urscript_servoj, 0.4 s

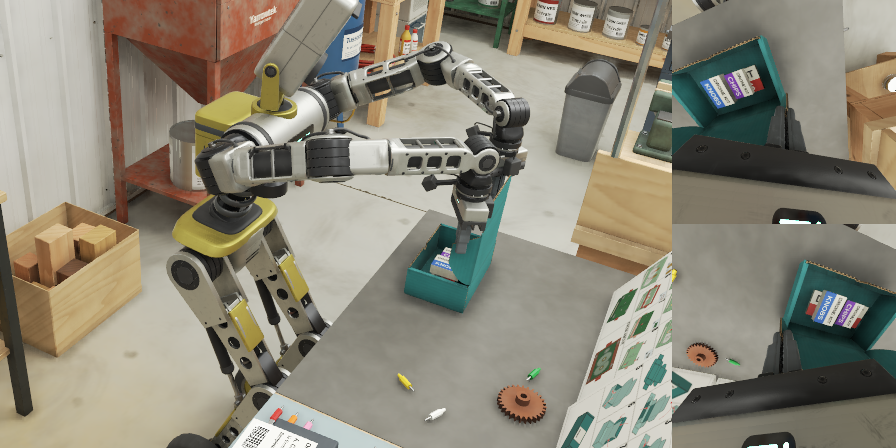R joints 117 13 -114 63 -58 88 12, 536 -85 167, -1 1 -100, -51 86 1, 2. L joints 119 23 -116 70 -60 87 10, 531 148 167, 0 -1 -100, 50 87 -1, 2. Torso joints 345. Base. Camera 842 -1420 1020, -34 78 -53, 89 45 9
servoj([2.0450, 0.2267, -1.9958, 1.0909, -1.0108, 1.5330, 0.2127]) # right
rq_move(251) # right
servoj([2.0806, 0.4030, -2.0236, 1.2179, -1.0427, 1.5221, 0.1751]) # left
rq_move(251) # left
set_torso([0.345])
set_base([0.000, 0.000, 0.0000])

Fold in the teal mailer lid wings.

servoj([2.1017, 0.2162, -2.0453, 1.1999, -0.9990, 1.4396, 0.7251]) # right
rq_move(255) # right
servoj([2.1372, 0.4019, -2.0696, 1.3360, -1.0350, 1.4249, 0.6967]) # left
rq_move(254) # left
set_base([0.000, 0.000, -0.0002])
